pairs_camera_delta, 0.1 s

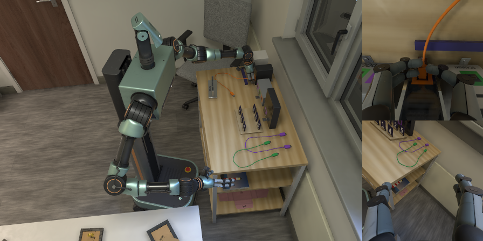R 203 287 1581, 78 -7 62, 62 23 -75, 126, tips 0 -75 146, 12 74 147, -12 74 147. L 479 -289 2157, 27 60 75, -5 -77 64, 7, tips 0 14 130, 12 -8 129, -12 -13 131. Base. Camera 1558, -8 -63 -77

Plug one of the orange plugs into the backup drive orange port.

R: position x=+0 y=+0 z=+0 | L: position x=-1 y=+0 z=+0 rotation rx=+0.0 ry=-0.1 rz=+0.1 grip=-1 thumb thumb_x=+0 thumb_y=+3 thumb_z=-1 index index_x=+0 index_y=-8 index_z=+1 middle middle_x=+0 middle_y=-3 middle_z=-1 | base forward=+0 left=+0 turn_left=+0.0
